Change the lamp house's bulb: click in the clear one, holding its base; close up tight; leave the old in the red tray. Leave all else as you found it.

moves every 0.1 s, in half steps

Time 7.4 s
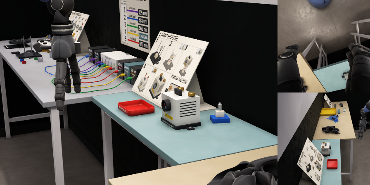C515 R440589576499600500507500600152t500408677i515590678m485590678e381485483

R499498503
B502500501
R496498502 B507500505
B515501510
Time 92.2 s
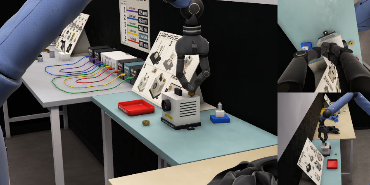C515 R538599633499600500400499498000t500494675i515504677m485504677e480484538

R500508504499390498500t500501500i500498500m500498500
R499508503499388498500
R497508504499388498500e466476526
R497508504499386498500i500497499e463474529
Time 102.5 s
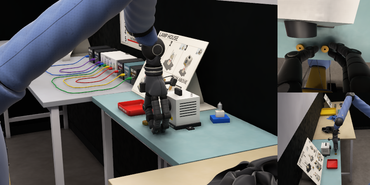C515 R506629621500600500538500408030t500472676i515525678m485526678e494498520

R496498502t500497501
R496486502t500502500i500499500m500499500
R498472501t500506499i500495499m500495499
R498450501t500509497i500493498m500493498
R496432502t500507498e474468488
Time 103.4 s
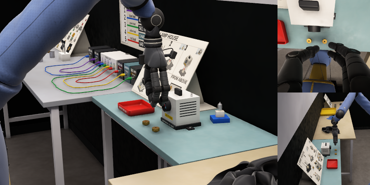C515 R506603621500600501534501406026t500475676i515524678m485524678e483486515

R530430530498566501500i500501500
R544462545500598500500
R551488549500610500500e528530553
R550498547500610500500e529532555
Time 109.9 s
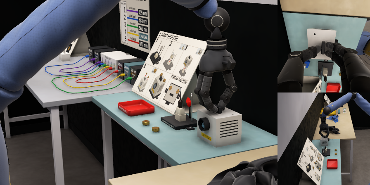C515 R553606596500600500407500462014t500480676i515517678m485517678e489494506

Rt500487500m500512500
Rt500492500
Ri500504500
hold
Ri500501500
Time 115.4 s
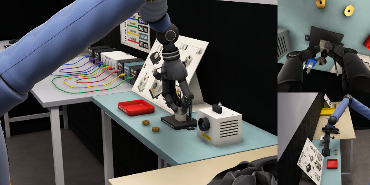C515 R529619639515599506446503584015t500479675i515511674m485523678e498504530

R497478504m500474490
R497476504m500471488
R497466504e490486498
R498450501e483476497
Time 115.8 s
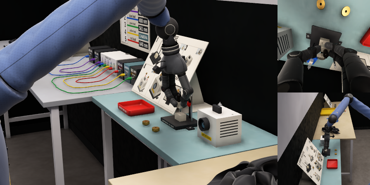C515 R529613640516599506446503584014t500481674i515511675m485524678e496502530

R496424500e476468496
R492410506499500503500e470464503
R468426531495498512500t500524489m500470487e475472539
R446456558490498521500e467472583
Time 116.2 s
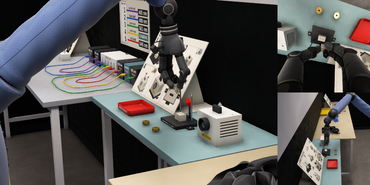C515 R524597643510599505446501584014t500481674i515511675m485524678e490494531

R431484576488496526500e461476611
R424496582487494529500e468494616
R423502580488496530500e469502618
R424508577486496531500e463506623
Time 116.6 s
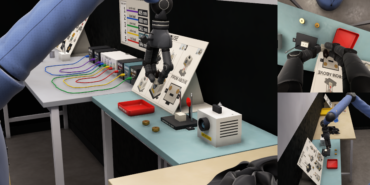C515 R510597658492600497443498582014t500481674i515511675m485524678e482491555

R428522576487494533500t500523489i500494498m500469486e469526627
R432540574487494537500e479550629
R442556564487496537500
R450562553486496536500
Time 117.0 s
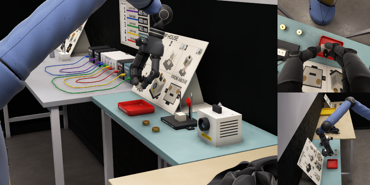C515 R494606674464592485442490581014t500481674i515511675m485524678e476498581

R459560543488496530500
R468548531492498524500
R480530519496500515500
R487518511498500510500e496520524
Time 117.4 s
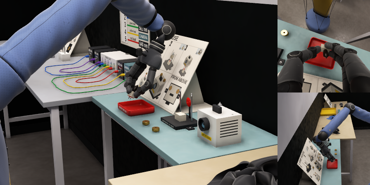C515 R488615681450584480442485580014t500481674i515511675m485524678e471509599

R495506503e497508513
R496500500
hold
Ri500495499m500468485
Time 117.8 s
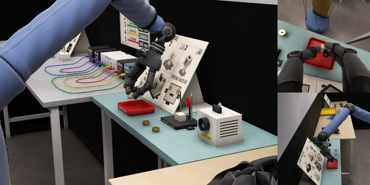C515 R488616681449584479442485580014t500481674i515511675m485524678e471509600

hold
hold
hold
hold
R498498496
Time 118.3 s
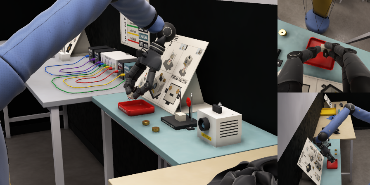C515 R488616681449584479442485580014t500481674i515511675m485524678e471509600

hold
hold
hold
R500508500
R502520499
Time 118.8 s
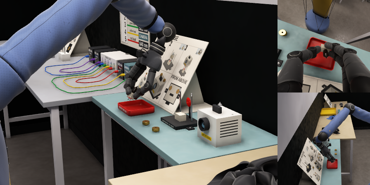C515 R488616681449584479442485580014t500481674i515511675m485524678e472510599

R502532499
R502538499t500523490i500496499m500467484
R500534500
R500524500
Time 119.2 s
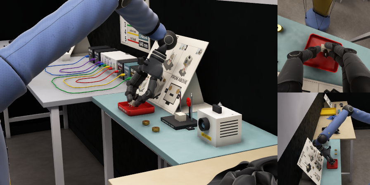C515 R489624681449583479442485580014t500480675i515511675m485524678e476515599

R499516498
R497510499
Rt500522490i500498499m500468484
R497500499
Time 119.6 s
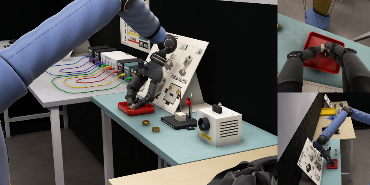C515 R489627681449584479442485580014t500480675i515511675m485524678e477517599

hold
hold
Rt500518493i500498500m500475489
Rt500506498i500499500m500491497
Rt500499500i500501500m500501500
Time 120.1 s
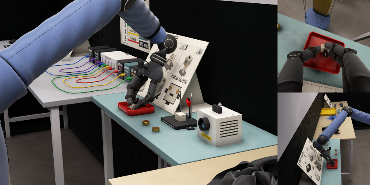C515 R489627681449584479443485580015t500480675i515511675m485524678e477517599

Rt500498500i500502500m500502500
Rt500497500i500504500m500503500
Rt500496500i500505501m500503500
Rt500491501i500517502m500507500
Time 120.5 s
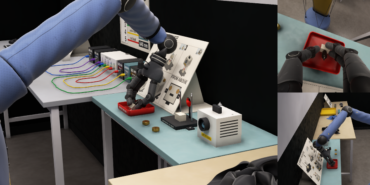C515 R489627681449584479442485580021t500477675i515513675m485527678e478517599

Ri500515502m500504500
Ri500512502m500502500
hold
Rt500498501i500503501
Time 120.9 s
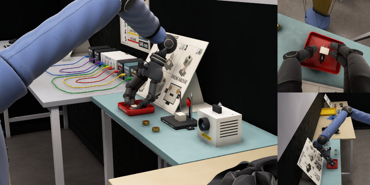C515 R489627681449584479442485580039t500469676i515529678m485532678e478517599

Rt500498501
Rt500498501
hold
R497498499t500498500
R497490499
R497478499t500498500
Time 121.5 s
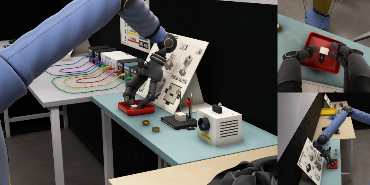C515 R489626681449584479442485580041t500467677i515530678m485531678e477516599

R497462499t500499500
R499448498t500501500
R505434493505496496500
R514420484511490490500
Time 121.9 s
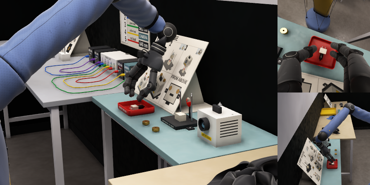C515 R490614680452585480440484579041t500467677i515530678m485531678e473509598

R532410464521480479500
R549408449529470468500
R566418434532462464500
R576434427532458466500
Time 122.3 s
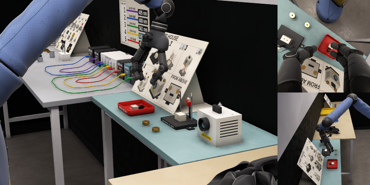C515 R503597669475596491421485559041t500468677i515531678m485531678e472491576

R583462424531454473500e513448369
R592484419530452479500e520466372
R596496419526452480500
R597496421525452479500
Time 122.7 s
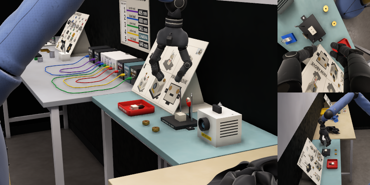C515 R523594652491599506403490524041t500468677i515531678m485531678e475482549

R602496430523450478500e533508399
R607496441519450480500e551536413
R617500460514450482500e560554446
R619502479510452484500e552552483
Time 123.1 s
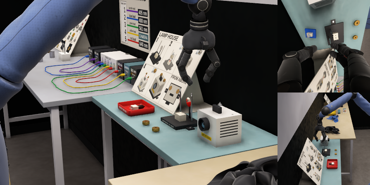C515 R548594641500598518401502486041t500468677i515531678m485531678e484487531

R605514495506456486500e548554507
R583530501504464489500e550562516
R550546502501480493500e549562509
R523552502500492496500e538550504
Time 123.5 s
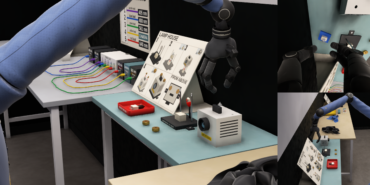C515 R564602641501598521407508465041t500468677i515531678m485531678e493499532

R505540502
R497522504
R495508503
hold
